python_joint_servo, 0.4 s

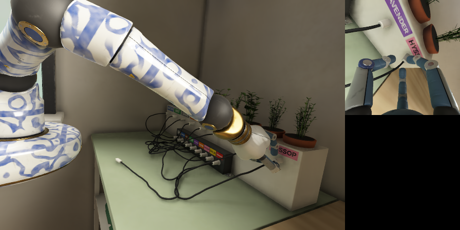R joints 74 70 56 83 8 6 -13, 685 -340 135, 86 5 -51, 30 -85 42, 28, tips 0 -25 145, 17 9 147, -18 11 145. Torso joints 509. Base. Camera 214 -676 321, 44 88 -17, 90 -43 8
arm.servo_j([1.284, 1.223, 0.977, 1.452, 0.135, 0.112, -0.233])
arm.gripper.move(0.028)
arm.move_thumb(0.000, -0.025, 0.145)
arm.move_index(0.017, 0.009, 0.147)
arm.move_middle(-0.018, 0.011, 0.145)
torso.move(0.509)
base.move(0.000, 0.000, 0.000)

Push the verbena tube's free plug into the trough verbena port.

arm.servo_j([1.201, 0.933, 0.767, 1.580, 0.183, 0.243, -0.094])
arm.gripper.move(0.027)
arm.move_thumb(0.000, -0.022, 0.146)
arm.move_index(0.019, 0.010, 0.146)
arm.move_middle(-0.018, 0.011, 0.146)
